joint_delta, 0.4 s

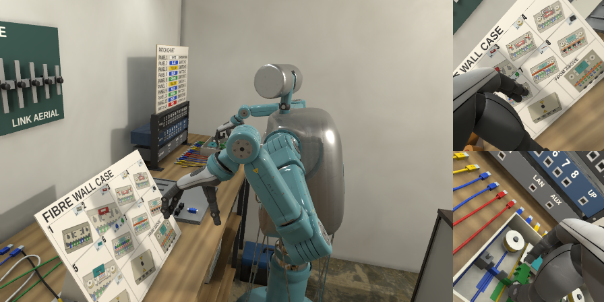R joints 83 103 -80 109 87 -43 6, 442 -523 63, 1 -1 -100, 100 4 1, 22, tips 14 21 124, 15 71 125, 6 45 63. L joints -25 55 92 120 89 -107 -5, 271 541 199, 0 0 -100, -100 0 0, 96, tips 15 12 123, 21 -106 124, 4 -106 125. Torso joints 211. Base. Camera 79 1179 574, 18 -94 -30, -97 -22 8

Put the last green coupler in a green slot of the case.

R478484474483497537505485t501513498i502487497m500500500
